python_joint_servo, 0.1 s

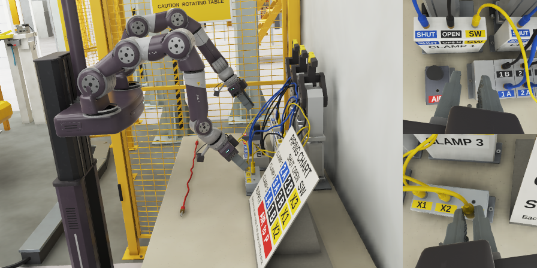R joints 6 57 15 106 -29 -38 7, 532 -174 112, 59 24 -77, 31 -95 -5, 13. L joints 15 29 43 77 -94 -15 71, 580 265 207, 54 -13 -83, -22 -98 1, 25. Torso joints 876. Base. Camera 521 -1586 702, -8 95 -31, 99 6 -8
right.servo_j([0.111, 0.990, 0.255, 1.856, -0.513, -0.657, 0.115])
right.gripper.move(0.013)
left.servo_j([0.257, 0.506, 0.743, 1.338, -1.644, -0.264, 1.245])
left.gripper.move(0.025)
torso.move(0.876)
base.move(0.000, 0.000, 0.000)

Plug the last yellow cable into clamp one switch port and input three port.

right.servo_j([0.093, 1.069, 0.297, 1.787, -0.409, -0.807, 0.008])
right.gripper.move(0.000)
left.servo_j([0.277, 0.529, 0.417, 1.684, -1.968, -0.247, 1.534])
